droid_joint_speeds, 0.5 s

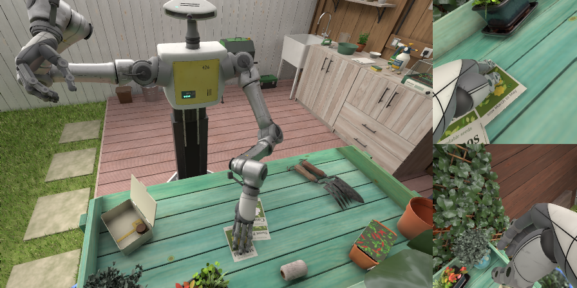R joints 19 94 30 131 83 -93 119, 504 -427 531, 56 48 -68, 55 -82 -13, 27, tips 15 29 134, 25 72 135, 6 72 135, -11 73 131. L joints 40 20 -44 92 31 -68 41, 681 10 -2, -10 -20 -97, -94 33 3, 37, tips 30 -105 101, 29 -152 109, 5 -164 113, -18 -155 107. Torso joints 804. Camera 1076 -227 781, -72 26 -64, 30 95 4

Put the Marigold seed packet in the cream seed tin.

[-0.22, -0.36, -0.04, 0.16, -0.65, 0.22, -0.27, 0.75, 0.000, 0.000, 0.000, 0.000, 0.000, 0.000, 0.000, 0.000, 0.000, 0.000, 0.000, 0.000, -0.01, -0.09, -0.05, 0.04, -0.11, -0.06, 0.10, 0.64, 0.000, 0.000, 0.000, 0.000, 0.000, 0.000, -0.002, -0.005, -0.010, -0.002, 0.000, -0.001, 0.000]
